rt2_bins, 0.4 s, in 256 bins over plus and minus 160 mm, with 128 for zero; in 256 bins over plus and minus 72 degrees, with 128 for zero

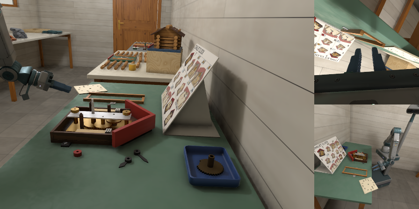R 492 382 872, 91 -8 -40, -13 86 -49, 22. Base. Camera 414 -680 1186, 41 84 -35, 91 -42 5

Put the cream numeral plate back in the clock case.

0 129 194 111 67 116 158 204 128 128 128
